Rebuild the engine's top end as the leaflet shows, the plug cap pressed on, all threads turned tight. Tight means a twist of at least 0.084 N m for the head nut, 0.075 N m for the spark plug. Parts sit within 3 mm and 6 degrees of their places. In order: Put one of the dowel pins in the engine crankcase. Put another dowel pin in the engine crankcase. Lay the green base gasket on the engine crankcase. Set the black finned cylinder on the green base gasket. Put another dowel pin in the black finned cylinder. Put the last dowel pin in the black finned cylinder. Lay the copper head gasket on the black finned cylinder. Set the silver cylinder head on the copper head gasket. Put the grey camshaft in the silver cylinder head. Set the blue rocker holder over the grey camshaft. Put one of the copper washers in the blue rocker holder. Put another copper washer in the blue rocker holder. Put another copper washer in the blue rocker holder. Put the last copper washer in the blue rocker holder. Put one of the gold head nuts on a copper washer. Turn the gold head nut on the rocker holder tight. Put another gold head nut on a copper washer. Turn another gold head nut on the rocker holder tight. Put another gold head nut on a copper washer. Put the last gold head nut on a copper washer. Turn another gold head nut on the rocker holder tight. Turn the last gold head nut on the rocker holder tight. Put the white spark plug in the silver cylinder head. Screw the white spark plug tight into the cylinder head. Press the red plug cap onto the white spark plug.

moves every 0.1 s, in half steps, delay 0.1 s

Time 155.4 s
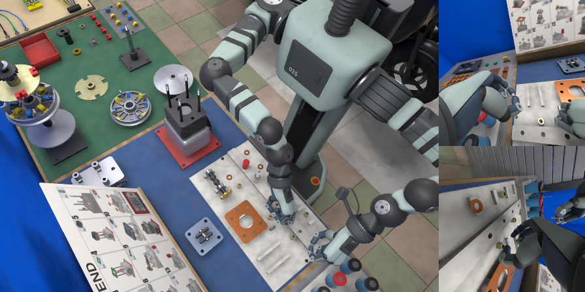C561 R545717312465589470566500425013t514522590i514557592m505537563r492534555e503665396 L562695289455587521542500591000t515471590i516454592m505464557r492465551e659662318

R489518503502492497500
R496522502
R501518503
hold
hold
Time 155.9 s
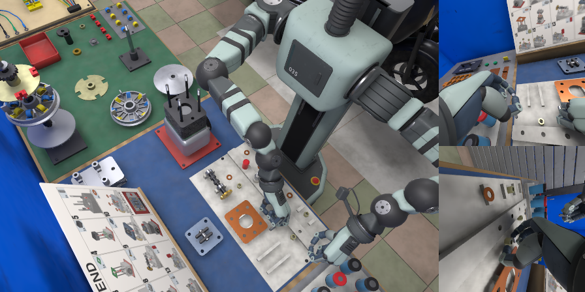C561 R543721312468590469570500429013t514522590i514557592m505537563r492534555e501667398 L562695289455586521542500591000t515471590i516454592m505464557r492465551e659662318

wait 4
R502498501
hold
R501498503
hold
Rt500501500i500498500
Rt500505500i500495500
hold
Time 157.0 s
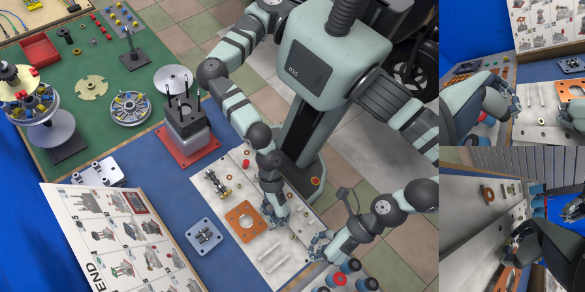C561 R543721312468590469570500429012t514522590i514557592m505537563r492534555e501667398 L562695289455587521542500591000t515471590i516454592m505464557r492465551e659662318

Ri501495500
Ri500496500
Rt500501500
Rt500498500i500499499
Rt501500499i501497498m500500499r500500499
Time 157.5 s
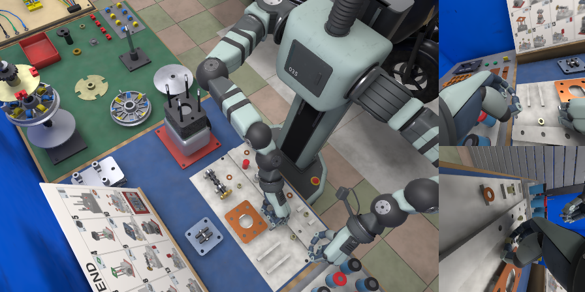C561 R543721312468590469570500429005t514526591i515551592m506537563r492534555e501667398 L562695289455587521542500591000t515471590i516454592m505464557r492465551e659662318

Rt501504498i501495497m500500497r500500497
Rt501505497
Rt500506498i501494498m500500497
R505498508m500500497r500500498
R509496512r500500498
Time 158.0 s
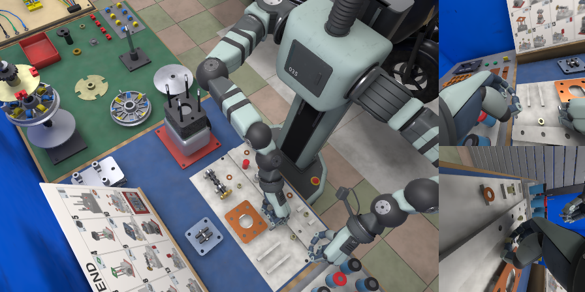C561 R543721312468590469570500429003t515527589i515549591m506537560r492534552e501667398 L562695289455586521542500591000t515471590i516454592m505464557r492465551e659662318

R511498516t500506498i501494497m500500497r500500498
R511498516i501493497r500500498e499508502
R507500511
Rm500500498r500500498
hold
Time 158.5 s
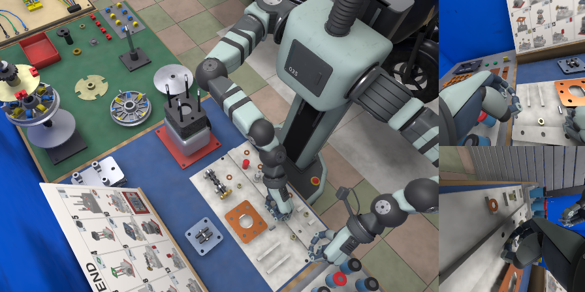C561 R546721315469590469570500429003t515527590i515548592m506537556r492534550e500668399 L562695289455586521542500591000t515471590i516454592m505464557r492465551e659661318

hold
Rt501503499i501496498
Rt500501500i500499500m500500501r500500501
Rt500499500i500501500
hold
Rt500499500i500501500
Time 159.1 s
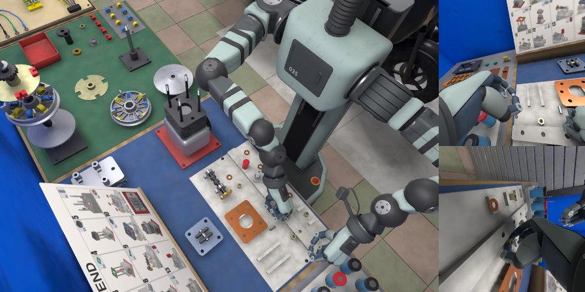C561 R545721315468590469570500429004t515526590i515549592m506537555r492534549e500668399 L562695289455586521542500591000t515471590i516454592m505464557r492465551e659661318

Rt500498500i500501500
Rt499495500i499505500
Rt499495500i499507499m500500503r500500503
Rt499497500i499505499m500500505r500500504
Rt500500501m500500505r500500505
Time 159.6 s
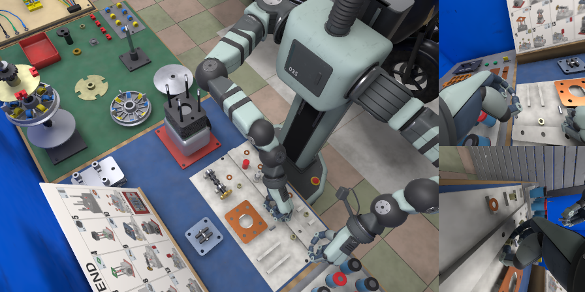C561 R545721315468590469570500429011t514522590i515554592m506537556r492534550e500668399 L562695289455587521542500591000t515471590i516454592m505464557r492465551e659661318

R501492503t501502500m500500504
R501478503r500500502
R501472498498502503500t500501500
R501478491496506507500r500500501
R500490481492514509500
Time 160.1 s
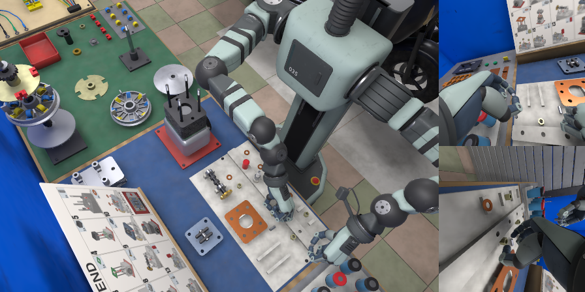C561 R545718314467589469570500428012t515522590i514556591m506537562r492534555e500666398 L562695289455587521542500591000t515471590i516454592m505464557r492465551e659661318

R499498471488520512500
R499500467487522513500
R499500471490520513500
R499500478491516511500
hold
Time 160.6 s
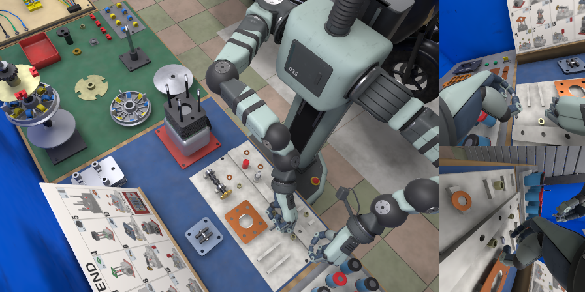C561 R545717307453582468557500418012t514522591i514556591m506537562r492534556e508664393 L562695289455586521542500591000t515471590i516454592m505464557r492465551e659661318

R500498500
hold
hold
R501512503499498502500t500501500e502514501
R501522503t500503499i500497499r500500499
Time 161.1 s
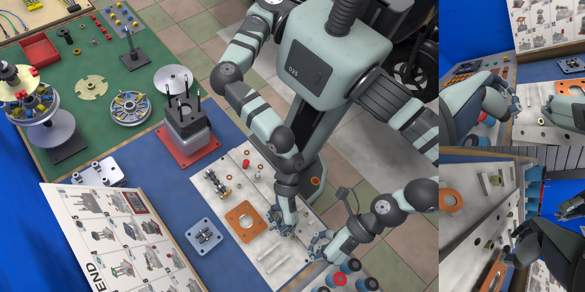C561 R544717305450580468554500416012t514522591i514556591m506537562r492534556e510664392 L562695289455587521542500591000t515471590i516454592m505464557r492465551e659661318

R498524503499498502500t500501500i500499500r499500500
R499516502t500501500i500499500r499500500
R501508503t500503499i500497499m500500499r500500499
Rt500499500i500500501m500500501r501500500
Rt500501500i500498500m499500500
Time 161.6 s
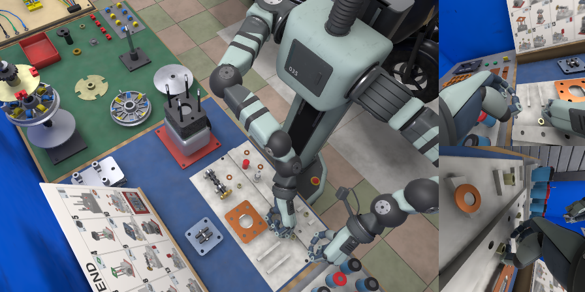C561 R544722305450580466555500417009t514525590i515554591m506537562r491534555e510667392 L562695289455587521542500591000t515471590i516454592m505464557r492465551e659661318

Rt501504499i501496499m500500498r500500498
Ri501495498
Rm500500497
Ri500498500m500500497r500500498
R501492503r500500498
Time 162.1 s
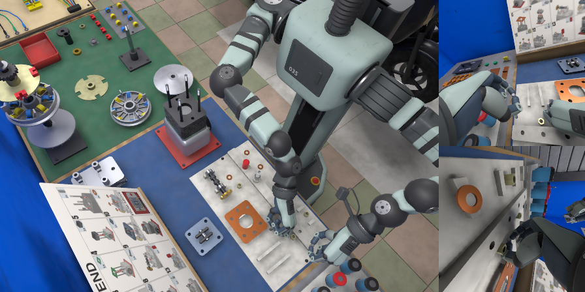C561 R544722305450580467555500417002t515529589i516549589m505537559r492534553e510667392 L562695289455586521542500591000t515471590i516454592m505464557r492465551e659661318

R501486503m500500497r500500498
R501482503t500501500i500499500r500500498
R501482503t500502500m500500498r500501498
R501486503t500501502i500499502m500500507r500500505
R501494503t500503502i500497502m500500507
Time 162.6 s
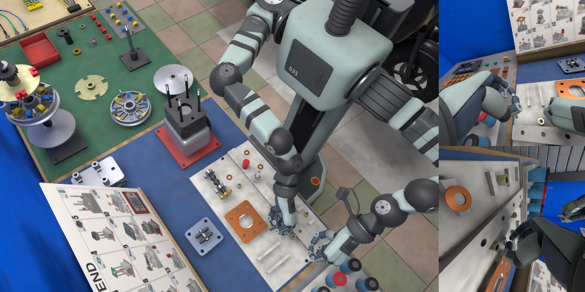C561 R544719305450580467555500417000t515530589i516548590m505537555r492534550e510666392 L562695289455586521542500591000t515471590i516454592m505464557r492465551e659661318

Rt499503501
Rt500504500i501495500
Rt500504500
Rt500499500i500499500
Rt500502498i500497498m500500499r500500499
R501498503501500498500t500502498m500500498r500500498
